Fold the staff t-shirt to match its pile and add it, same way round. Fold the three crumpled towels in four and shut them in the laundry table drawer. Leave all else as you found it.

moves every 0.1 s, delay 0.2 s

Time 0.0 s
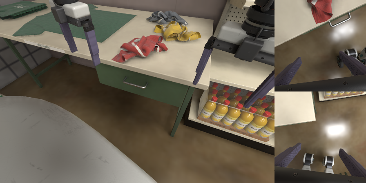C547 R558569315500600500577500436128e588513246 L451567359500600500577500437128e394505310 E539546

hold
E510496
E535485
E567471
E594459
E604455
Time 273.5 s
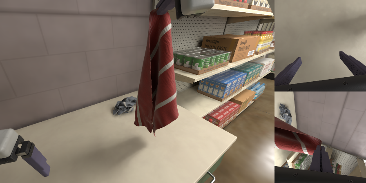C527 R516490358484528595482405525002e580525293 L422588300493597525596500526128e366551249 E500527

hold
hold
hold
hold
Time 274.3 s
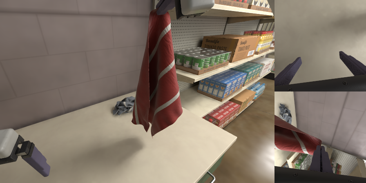C527 R516490358484528595482405525002e580525293 L422588300493597525596500526128e366551249 E500527

hold
hold
hold
hold
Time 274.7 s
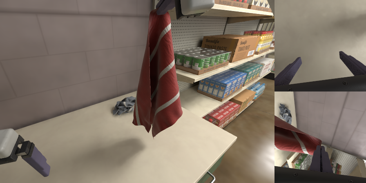C527 R516490358484528595482405525002e580525293 L422588300493597525596500526128e366551249 E500527

hold
hold
hold
hold
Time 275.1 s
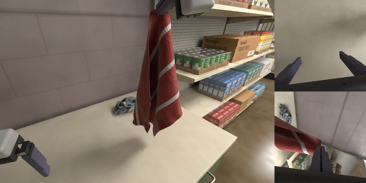C527 R516490358484528595482405525002e580525293 L422588300493597525596500526128e366551249 E500527

hold
hold
hold
hold
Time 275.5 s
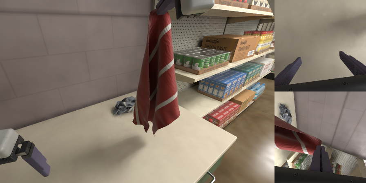C527 R516490358484528595482405525002e580525293 L422588300493597525596500526128e366551249 E500527

hold
hold
hold
hold
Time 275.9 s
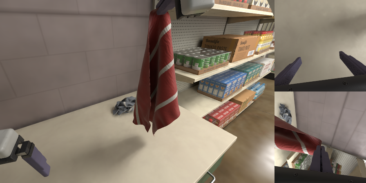C527 R516490358484528595482405525002e580525293 L422588300493597525596500526128e366551249 E500527

hold
hold
hold
hold
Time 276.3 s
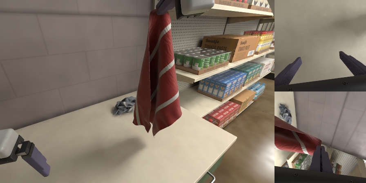C527 R516490358484528595482405525002e580525293 L422588300493597525596500526128e366551249 E500527

hold
hold
hold
hold
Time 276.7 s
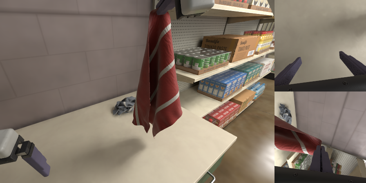C527 R516490358484528595482405525002e580525293 L422588300493597525596500526128e366551249 E500527

hold
hold
hold
hold
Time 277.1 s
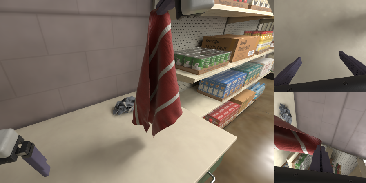C527 R516490358484528595482405525002e580525293 L422588300493597525596500526128e366551249 E500527

hold
hold
hold
hold
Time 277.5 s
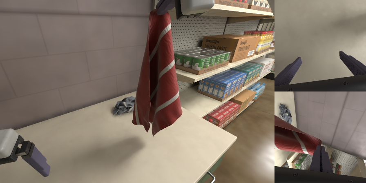C527 R516490358484528595482405525002e580525293 L422588300493597525596500526128e366551249 E500527

hold
hold
hold
hold
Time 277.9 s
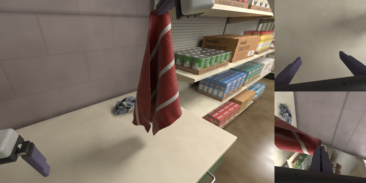C527 R516490358484528595482405525002e580525293 L422588300493597525596500526128e366551249 E500527

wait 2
B499500501
B496500508
B489500520
R499499499 B481499533
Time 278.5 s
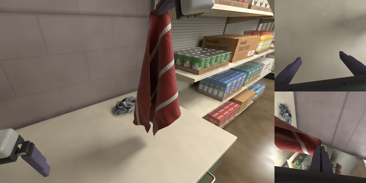C527 R516490358484528595482405525002e579524293 L422588300493597525596500526128e366551248 E500527

R498498498 L499499498 B474499545
L499499498 B468499556
R499500499 B463498564
L499500499 B460497569
